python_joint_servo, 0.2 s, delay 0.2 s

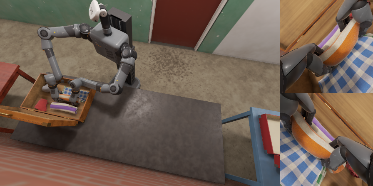R joints 87 66 -119 99 70 -14 37, 624 -224 807, -4 -1 -100, 85 53 -4, 18, tips 17 28 123, 25 62 125, 6 63 124, -14 58 121. L joints 61 21 -79 90 29 -80 92, 572 -82 809, -5 -2 -100, -99 -9 5, 17, tips 17 -29 124, 25 -63 125, 6 -63 124, -14 -57 121. Torso joints 620. Base. Camera 635 623 1999, -35 -18 -92, -52 85 3
right.servo_j([1.525, 1.149, -2.085, 1.725, 1.221, -0.244, 0.643])
right.gripper.move(0.018)
right.move_thumb(0.017, 0.028, 0.123)
right.move_index(0.025, 0.062, 0.125)
right.move_middle(0.006, 0.063, 0.124)
right.move_ring(-0.014, 0.058, 0.121)
left.servo_j([1.064, 0.369, -1.373, 1.566, 0.506, -1.393, 1.611])
left.gripper.move(0.017)
left.move_thumb(0.017, -0.029, 0.124)
left.move_index(0.025, -0.063, 0.125)
left.move_middle(0.006, -0.063, 0.124)
left.move_ring(-0.014, -0.057, 0.121)
torso.move(0.620)
base.move(0.000, 0.000, 0.000)

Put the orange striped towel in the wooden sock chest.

right.servo_j([1.536, 1.145, -2.090, 1.722, 1.245, -0.245, 0.627])
right.gripper.move(0.046)
right.move_thumb(0.016, 0.010, 0.125)
right.move_index(0.027, 0.083, 0.126)
right.move_middle(0.006, 0.081, 0.126)
right.move_ring(-0.016, 0.081, 0.123)
left.servo_j([1.068, 0.372, -1.368, 1.566, 0.511, -1.395, 1.606])
left.gripper.move(0.044)
left.move_thumb(0.017, -0.010, 0.125)
left.move_index(0.026, -0.082, 0.126)
left.move_middle(0.006, -0.081, 0.126)
left.move_ring(-0.016, -0.080, 0.123)
